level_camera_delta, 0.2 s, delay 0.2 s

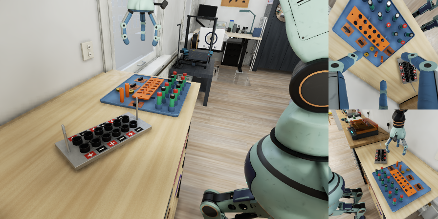R -75 113 701, 1 100 0, 1 0 -100, 97, tips 0 -61 147, 47 27 147, -47 27 147. Base. Camera 353, 3 49 87, 100 -6 0

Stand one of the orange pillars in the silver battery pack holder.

R439577506500473501468t500514500i484491500m516491500 B500500500
